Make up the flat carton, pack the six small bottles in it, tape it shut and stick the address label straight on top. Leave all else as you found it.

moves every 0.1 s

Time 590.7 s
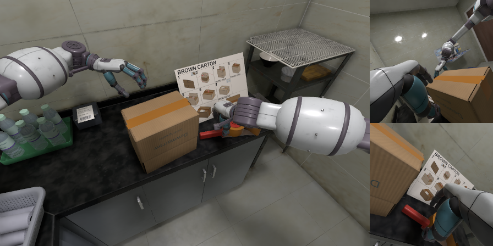C546 R539644390507598517475485596070t522513653i529603655m506603654e638571295 L445610408553584486415553501070t521486653i530397655m506395655e367568315 E506546

R490488465515512505500e508523481 L510514507486488493500t500501500i500499500e505527495
R488492467515512505500e502526485 L511515506486488493500i500499500e504528493
R486494470514512505500e496528490 L510516506486487494500e504528492
R484495471514512504500e490530494 L510518506487488494500e505529491
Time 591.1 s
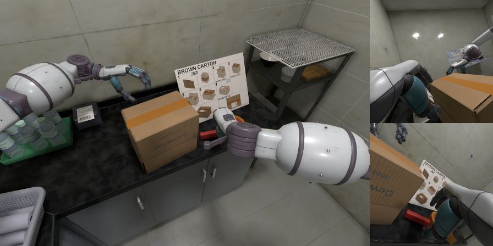C546 R533639376504593537495463593070t522512653i529603655m506603654e640580288 L450616411564574479423558473071t521487653i530396655m506396655e369578313 E506546

R482498472515512504500e485533498 L510525506487489494500e508534491
R481500474515512504500e481536501 L509534505488490494500e512539490
R480500476515512505500e476537503 L507544504490491495500e518544490
R478499478515512505500e471537505 L506547504493493496500e522544490
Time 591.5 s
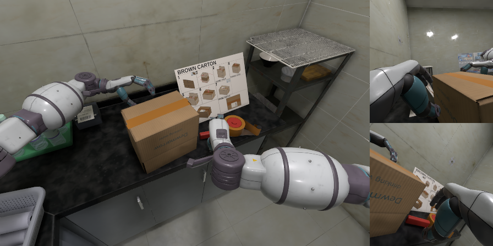C546 R527637368505585553511447584070t522512653i529603655m506603654e633593287 L453627412571566477431558456071t521487653i530396655m506396655e374593310 E506546

R476500480515512504500e465538507 L504542502495495498500e520533494
R474501481515513504500e460539509 L503530501497497499500
R473500483515513504500e456539509 L501513501499498499500
R471502484514512505500e453545501
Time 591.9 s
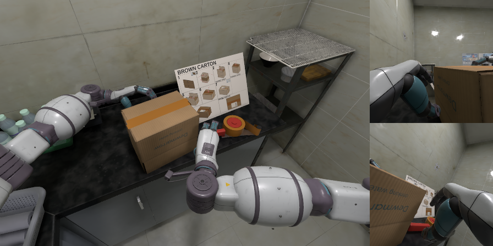C546 R516636360510571569530431566070t522512653i529603655m506603654e619608290 L454640413574563477436558450071t521487653i530396655m506396655e380602308 E506546

R470505486514512504500e450554490
R468506488515513504500e445558481
R467510489515513504500e441557475 L500500500
R465511492515512505500e438554471
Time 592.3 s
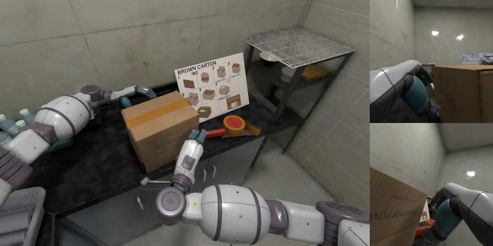C546 R504638356518558579544423546070t522512653i529603655m506603654e599629284 L454640413574563477436558450071t521487653i530396655m506396655e380603308 E506546

R464512494515512504500e437549469
R465513495514511504500e437542469
R471511497512509503500e448529475
R479508498508506502500e463518483
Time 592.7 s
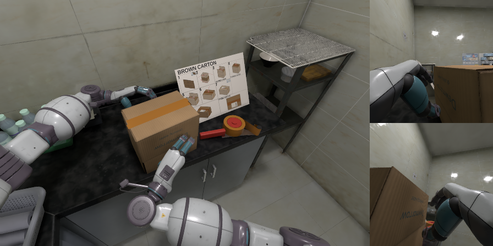C546 R492641355527545585554419525070t522512653i529603655m506603654e576645273 L455640413574563477436558450071t521487653i530396655m506396655e380603308 E506546

R489503499505503501500e481508492
hold
hold
hold
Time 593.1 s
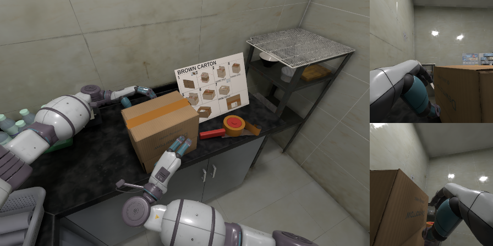C546 R490641355528543586554419522070t522512653i529603655m506603654e571647271 L454640413574563477436558450071t521487653i530396655m506396655e380603308 E506546

R500501500
hold
R499500502 L500500499
R497500508e493504495 L504500494
R493500514e487507490 L507500489
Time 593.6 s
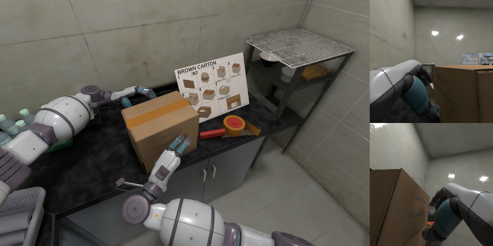C546 R490641357528543586554419522070t522512653i529603655m506603654e570648270 L455640412574563477436558450071t521487653i530396655m506396655e379603307 E506546

R492501514e485508489 L508500487
R492499512500499500500e487506492 L506499488
R495500509e490505492 L505500491500499500500
R496500506e492504492 L504500494
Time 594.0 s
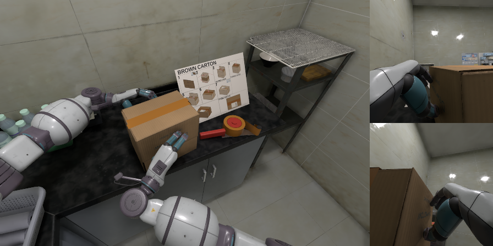C546 R487641361528543586554419523070t519513653i529603655m506603654e565651267 L458640408574564478436557449070t519487653i529396654m506396655e376604304 E506546

Re495503495
Ri501500500 Lt504501500i501500500
Rt505499500
R499500503t506498501i502499500 Lt506501500i502501500
hold
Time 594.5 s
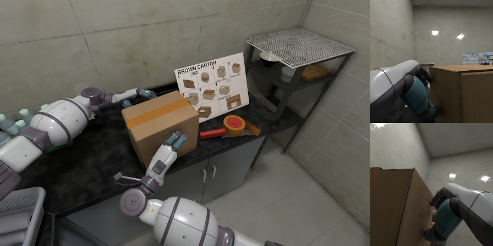C546 R487641361528543586554419523069t518514653i529604655m506603654e563651265 L457640408574564479436557449071t518487653i529397654m506396655e375604303 E506546

R499496503499500501500t507498501 L503497497499501501500t507501501
R499488503498499503500i502499500 L503489497497500503500t507500501
R499480505496498507500t508498500 L502482498495500507500t508500501
R499476506493497512500 L501478499492499512500i502500501
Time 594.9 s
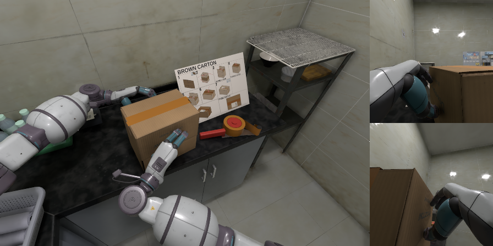C546 R487637361525547584557422526070t518513653i529603654m506603654e563651265 L457636408571566477434553447071t518488653i529397654m506396655e372600303 E506546

R499477507491497516500t509498500e492499501 L501479499490498515500t509500501
R499479507490497518500t509499500i503500500e490500501 L500481499489498516500t509500500
R499481507490497517500t510499500e489500501 L500484498488498516500t510500500
R499484508489497517500e487502500 L501487499488498516500i503500500
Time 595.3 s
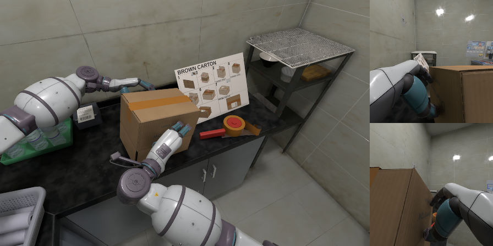C546 R486630363510563577571441538071t519512653i530602654m506603654e560652265 L455629409557576469427530439071t519487653i529397655m506396655e367588307 E506546

R500485508489497517500t511500501e486501500 L502488499488497517500t510500500
R499488508489497517500i502501500e485501500 L502491499487497517500
R499490509489497517500e484500500 L501493499487497516500t510500501
R499493509489498517500t512500501i502501501e484501500 L501496499487498516500
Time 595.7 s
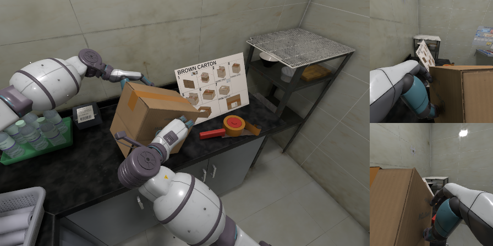C546 R486626364494574567579463548070t519512653i530603654m506603654e555652264 L453625409543581460426506433071t520487653i530396655m506396655e368577313 E506546

R500495509489498517500 L502499499487498516500t511501501
R500498509489498516500t513500501 L503501499487498516500
R500500509489498516500t514500500 L503504499487498516500i502502500
R499503510489498517500i501502500 L502506499487498516500
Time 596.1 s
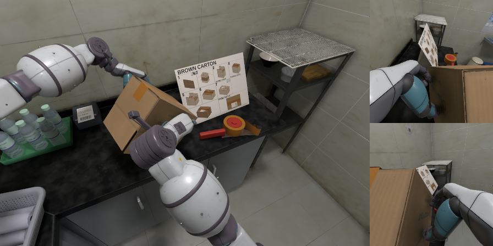C546 R486625366472581551583493556070t519512653i530602655m506603654e549653263 L451624410525580445431475432070t521486653i530396655m506396655e374570320 E506546

R499506510488498517500e491498504 L502510499487497516500t510502500e523485520
R499508510488499516500t515500500e502495511 L502513499486497516500
R501510511488499516500e502496510 L503514500486498516500i502503500
R501514511487499516500t516501500e505497509 L504518500486498516500i501503500
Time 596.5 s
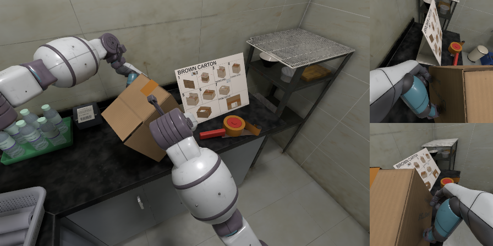C546 R486629369453581536579520558071t519511653i530603655m506603654e549652265 L450628411511572432441450437070t522487653i530396655m506396655e384565329 E506546

R500516511487499516500t517502500i501502499e513496512 L503519500487498516500
R500515511488499516500e523492516 L502519500487498515500t509502500
R500519510487499515500t518502501e524493513 L503523499487497515500
R501521510487499514500t518503501e521494510 L503525499487497514500
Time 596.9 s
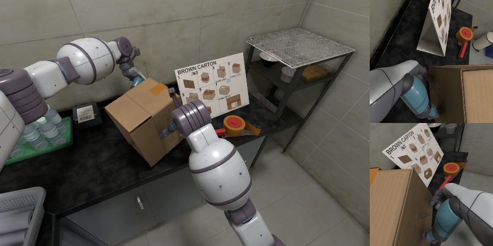C546 R486636370436574519570546555072t519511653i531604654m506603654e557650269 L448635411501560420456428446071t521487653i530396655m506396655e400565337 E506546

R500520509490500511500t519503501i500501501e519494508 L503523499490498512500i502503500
R498519507494501507500i500500501e521495506 L503522498494499507500
R497515504t520503500e520495506 L504518496
R496512503t513502500e515495505 L504514496i502503500
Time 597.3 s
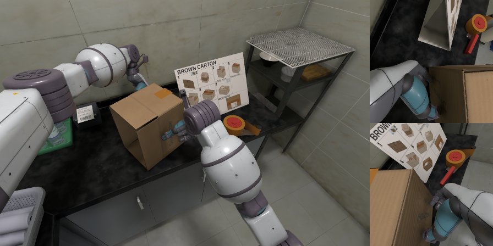C546 R487643372428569510563558552073t519510653i530604655m506603654e566648270 L448642412497552414465419453073t522490653i530399654m506396655e413567341 E506546

R496509503499503500500t506507500i500498500m500499500e507497504 L503512495500501501500
R495506505t504512500i500495500m500497500e500498504 Lt507496501
R495505504t504516500i500493500m500496500 Lt507495501i501498501
Rt505513500 Lt506494501i501496501
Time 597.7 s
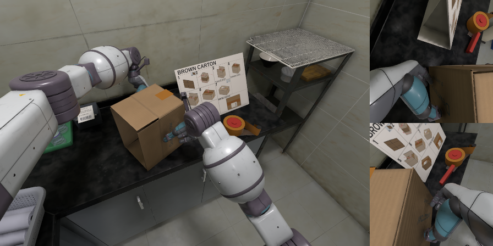C546 R487645372428569511563558551065t516516653i529601655m506601654e570648271 L448644412496551414465419453074t523493653i530402654m506396655e415568341 E506546

Rt505506500i501497500m500499500 Lt506492501i501495501
R496500501t505501500i501499500m500501500 L503503497t506494501i501492501m500498500
R500500498t505498501i501500500m500502500e510497502 L499504502t505495500i502492500
R504500494501500500500t505494501i501502500m500504500e523494503 L495504506t505495500i502492500
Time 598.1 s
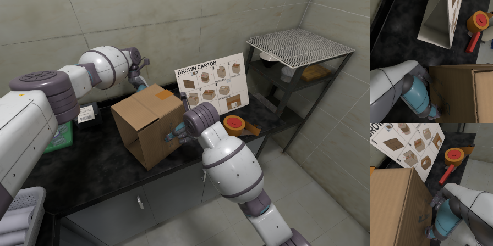C546 R487645372428569511564558550060t517520653i529600655m506600654e571647272 L448645412495551414465419453074t524490654i530396655m506395655e416569341 E506546

R507499492504500497500t504491501i501505500m500505500e524494501 L493501508504499497500t501499500i500498500
R506497491507500493500e517496499 L493496507507499493500t495501500i499501500
R501496493510500489500 L493495502511500489500t494502500
R497496495512500487500 L494496499513500486500t496502499i499502499
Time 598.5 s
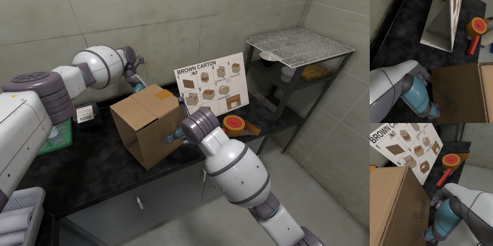C546 R489645369434573518569548555073t521512654i530605655m506605654e578645272 L445645414500558419459426447074t523488654i530394655m506394655e409569339 E506546

R497497497513500486500 L495496498514499485500
R498498497514500486500e500501499 L497496499514499485500
R499498498514500486500 L498496498514499485500
R498498497514500486500 L498496498514499485500
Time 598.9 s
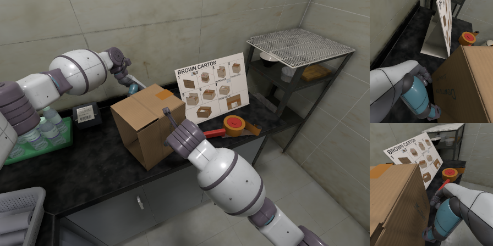C546 R489644368449580532575523562074t521511654i530605655m506605654e579645272 L445644414512572431446447435075t522490653i530395654m506394655e390571330 E506546

R497497498514500485500 L497495498514499485500
R496498497514500485500 L497496498514500485500
R497499498514501486500 L497498497514500485500e471512475
R498500498514501486500 L497498498514499484500
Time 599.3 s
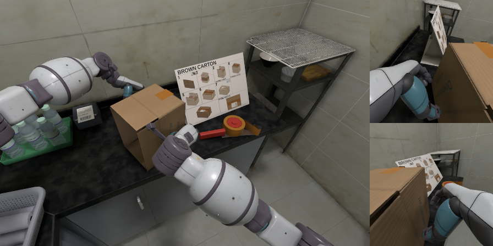C546 R489643368466581548577495563074t521511654i530605655m506605654e580644273 L445642414527580446438472427075t522490653i530395654m506394655e377575320 E506546

R498501498513500486500 L497499498514499484500
R498502497513500486500e505496506 L497501498514499485500
R498501498514500486500 L497501498514500485500
R498501499514500486500 L497501498513500485500
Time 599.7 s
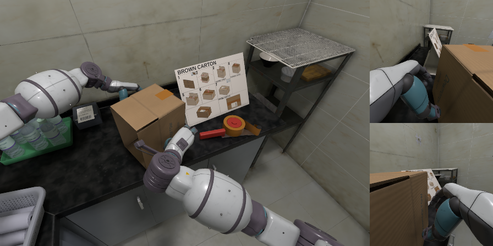C546 R489642368481575564574468559074t521511654i530605655m506605654e582642276 L444642414544582462435500424075t522490653i530395654m506394655e368582311 E506546

R497502498514500486500 L498502498513500485500
R497502498514500486500e502495507 L498502498514500485500
R498503498514500486500 L497502498514500485500
R499503499514500486500 L497502498514500485500e498524482
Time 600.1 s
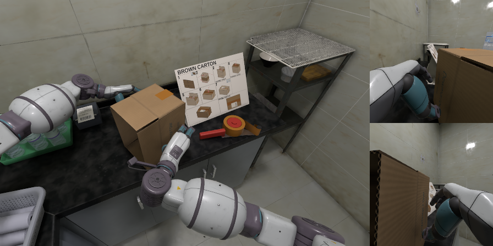C546 R489642368495563577565443551074t521511654i530605655m506605654e583640278 L444642414559577477437527427075t522490653i530395654m506394655e365591303 E506546

R498504499513500486500 L498503498513500484500
R498502499513500486500 L498503498513500485500
R498502499512500487500e498500500 L498504498512499486500
R499503499510500490500 L498503499510499489500
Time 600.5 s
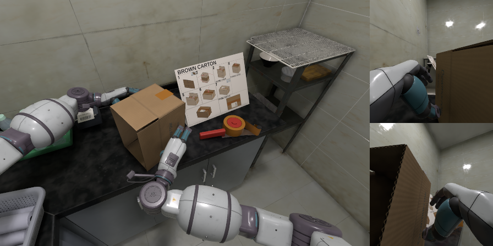C546 R489643368506548587552424538074t521511654i530605655m506605654e583640279 L444642414573567491445551434075t522490653i530395654m506394655e367601297 E506546

R500502500506500494500 L499502499506500493500
Le506509498
hold
hold
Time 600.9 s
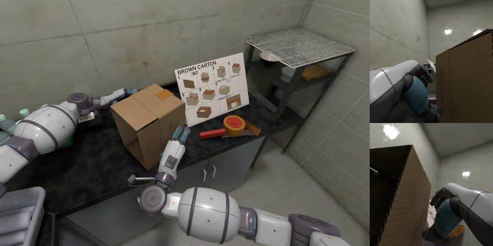C546 R489643368509543590548419534074t521511654i530605655m506605654e582640279 L444642414577563495448558437075t522490653i530395654m506394655e369606295 E506546

hold
R495500504 L505501495
R491501509 L509501491
R490500510 L510501489
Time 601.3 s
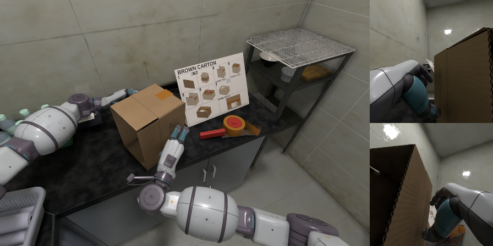C546 R488643369508543590548419534074t521511654i530605655m506605654e580640280 L445642413577563494448558437075t522490653i530395654m506394655e368606294 E506546

R492500508 L507500492
L505499495
Rt503498500
R498500502 Lt504499501i501500501
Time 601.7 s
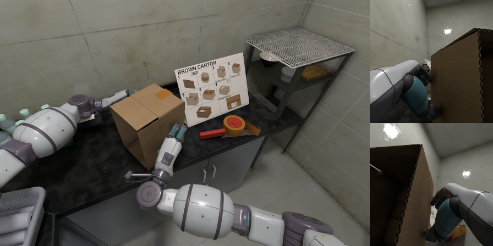C546 R486643371509543590548419534073t518512653i528606655m506605654e578640281 L447642410577564495448557437075t518490653i529395654m506394655e367606292 E506546

Rt504497500i502499500 Lt505499501
Rt505497500i502498500 Lt506499501i502499501
R498496501499500501500t506497500 L504498498499501500500t507499501
R498489501497500503500i503498500 L505491499497501502500t508499501
R498484500494500507500t507497500 L507485499493502506500i503499500
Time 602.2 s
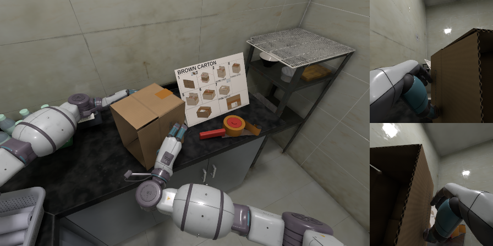C546 R486642371509545589550421535074t518511653i529605654m506605654e578640281 L447641410576565493447556436074t518489653i529395655m506394655e366605293 E506546

R498483499491501511500e494501500 L508484499490503510500t509499500
R498485497488502513500t508498500e487508492 L510487498487503513500
R498487498487503515500e480516481 L510489499486503514500t510499500
R499490499486503515500t509498501i503499501e479516480 L511491499486503515500i502499500
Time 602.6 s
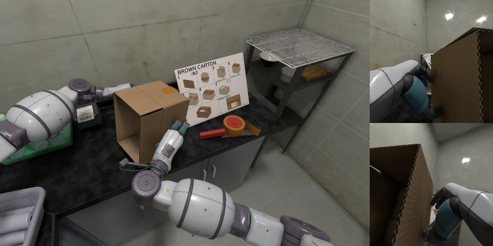C546 R486637369503559581563436544074t519510652i529605654m506605654e574643277 L448636410564574480437536431074t519489653i530395655m506394655e364593299 E506546

R499492499487503516500e482511488 L512493499486504515500t511499501
R500493500488502516500t509498501 L513495499486503515500
R500497500488503516500 L513499498486503515500
R500497500488503516500t510498500i503500500 L513500499487503516500t511500500
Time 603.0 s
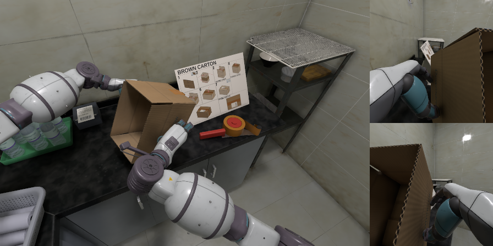C546 R486635368492572569576459551074t519510653i530604655m506605654e568647272 L450634410547580463430509430074t519489653i530394655m506394655e367583309 E506546

R499498500488503516500 L513502498487504516500t512500500
R500502500488503516500t511499500 L514505498487503516500i502500500e522481527
R500503501489503517500t511499501 L513507498487503516500
R501506501489503517500i502501500e491503496 L514508498487503516500t512501500
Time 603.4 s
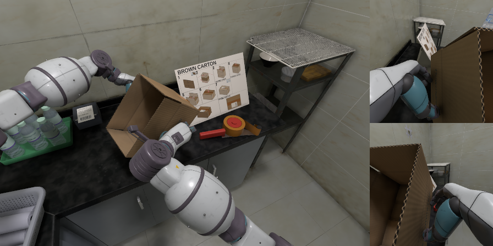C546 R487636366478580556584486552074t519510653i530605655m506605654e562650268 L452635410527581448427482434074t520489653i530394654m506394655e375576319 E506546

R501507501489504517500t512499501e494502497 L514511498488503517500i502501500
R501509501489504517500e492503494 L515513498488503517500t513501500
R501512501490504517500t513499500 L514515498488503517500
R502514501490504517500 L514517497488503517500
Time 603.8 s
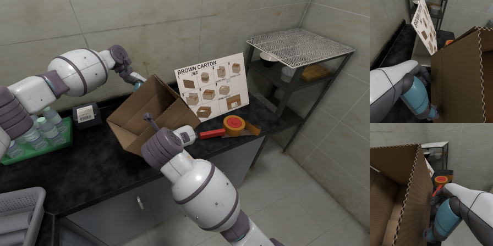C546 R487639365464582545586510550074t519511653i530605655m506605654e560652264 L455638411510576436431459440075t520489653i530394654m506394655e389572330 E506546

R502515501490504517500t514499500 L514519497488503518500i501502500
R502516501490504517500 L514521497489504518500
R502520501490505517500t515499500e491506485 L514523497489504518500t513500501
R502520502491505517500e503503491 L513524497490503518500t513500501
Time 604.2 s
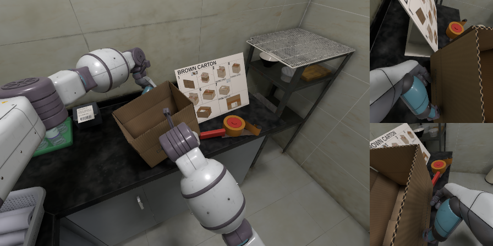C546 R488647363445577534582540542074t519511653i530605655m506605654e556655257 L458646410488563424442433454075t521489653i530394654m506394655e410571339 E506546

R502521502491505516500t515499501i501501500e513501496 L513524497490503517500i502502501
R502519503493504513500t516499501e519499500 L511524496492502514500
R500519503496503508500e522497503 L509522495496501509500
R498515504t517500500i501501500e521495506 L505518496
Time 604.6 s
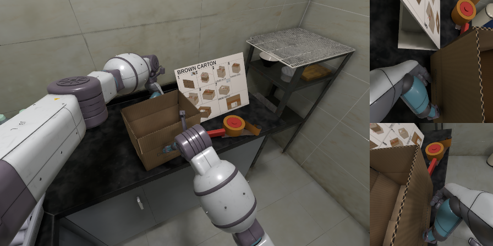C546 R488655362433569528574558534075t519510653i530605655m506605654e563655255 L460654410476552418454419463074t521489653i530394655m506394655e433573343 E506546

R496511504500502501500e516495507 L502515495
R497509504t517501500e508497507 L503512495500500501500
Rt516504500e500499505 Lt515500500
Rt516506500 Lt515498500
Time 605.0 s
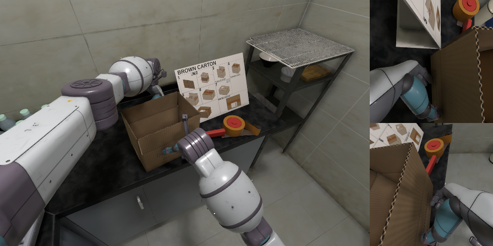C546 R489658362432568528573559535080t522504653i530605654m506605654e570654256 L460657411474551418455419464077t520493653i530398655m506394655e439575343 E506546

R496503506t504507501i500499500m500499500 Lt516496500i502498500
Rt501511501i500496500m500498500 Lt516494501i502497500
Rt501515501i500494500m500497500 Lt516494501i502497500 E502500
Rt502514500i501494500m500497500 Lt516492501i502496500 E517500
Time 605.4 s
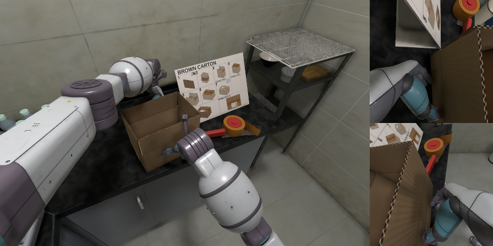C546 R489658362433568529574559534074t517509653i528603654m506604654e570654256 L460657410474551418454419464078t521494653i530398655m506394655e438575343 E506546

Rt504511500 Lt515491500i502495500 E541500
Rt505509500 Lt515490500 E560500
Lt515489500i501495500 E560500
hold
